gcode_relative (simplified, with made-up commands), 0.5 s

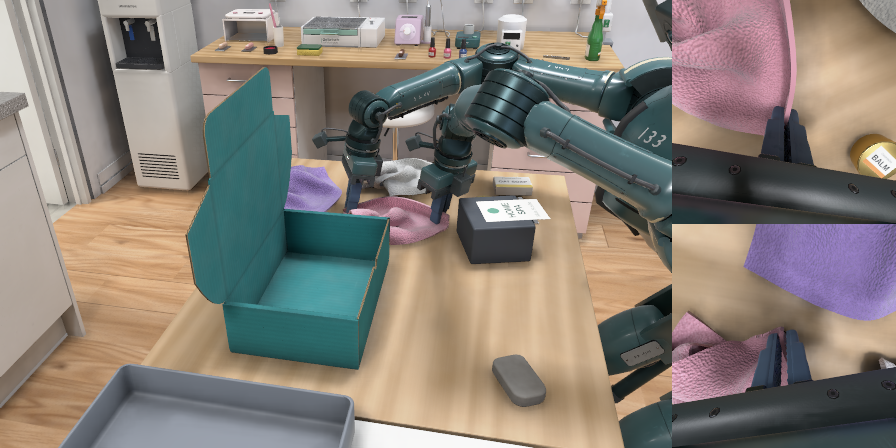R 605 -137 816, 17 7 -98, 37 -93 0, 8. L 425 -118 820, 15 -11 -98, -62 -79 -1, 3. Base. Camera 369 949 1411, 21 -84 -50, -97 -22 -3

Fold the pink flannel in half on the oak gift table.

T1 G91 G1 X0.4 Y0.6 Z14.3 A0.0 B0.0 C0.0 S7.8
T2 G91 G1 X0.4 Y-0.2 Z14.1 A0.0 B0.0 C0.0 S0.3
